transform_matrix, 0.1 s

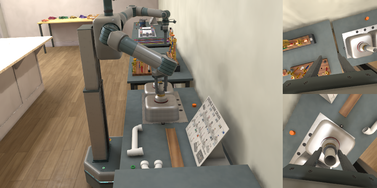R 413 -100 201, 0 0 -100, -90 -44 0, 67. L 505 500 427, 0 0 -100, -11 -99 0, 67. Base. Camera 278 -1848 984, -1 91 -42, 100 -1 -4
right matrix: 0.445 -0.896 -0.001 0.413 -0.896 -0.445 -0.004 -0.100 0.003 0.003 -1.000 0.201; gripper: 0.067
left matrix: 0.994 -0.111 -0.002 0.505 -0.111 -0.994 -0.002 0.500 -0.002 0.002 -1.000 0.427; gripper: 0.067
base: 0.000 0.000 0.000

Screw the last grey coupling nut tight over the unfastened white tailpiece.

right matrix: 0.882 -0.471 0.000 0.413 -0.471 -0.882 -0.005 -0.100 0.002 0.004 -1.000 0.201
left matrix: 0.994 -0.111 -0.002 0.505 -0.111 -0.994 -0.003 0.500 -0.001 0.003 -1.000 0.427
